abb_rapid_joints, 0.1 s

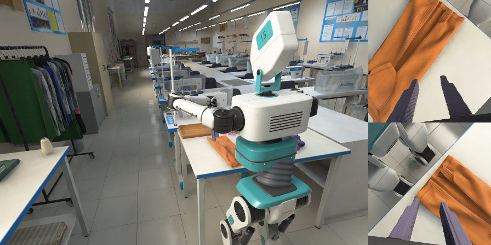R joints 85 40 -97 136 -97 74 -22, 262 -75 107, -8 20 -98, 88 47 2, 42. L joints 99 30 -106 101 -78 74 -70, 427 86 128, -7 -10 -99, -67 74 -2, 45. Torso joints 355. Base. Camera -691 648 743, 89 -27 -37, -31 -95 -5
T_ROB_R: MoveAbsJ [84.8,40.0,-96.6,136.3,-96.6,74.2,-22.0], vmax, fine, tool0;
T_ROB_R: g_MoveTo 42.4;
T_ROB_L: MoveAbsJ [98.9,30.1,-105.5,101.4,-78.2,73.9,-69.6], vmax, fine, tool0;
T_ROB_L: g_MoveTo 45.1;
Set_torso [354.6];
Set_base [0.0,0.0,0.0];

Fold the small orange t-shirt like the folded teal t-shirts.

T_ROB_R: MoveAbsJ [84.0,40.3,-96.3,136.9,-97.6,73.9,-15.1], vmax, fine, tool0;
T_ROB_R: g_MoveTo 45.4;
T_ROB_L: MoveAbsJ [98.1,33.2,-105.2,104.7,-76.6,72.5,-63.4], vmax, fine, tool0;
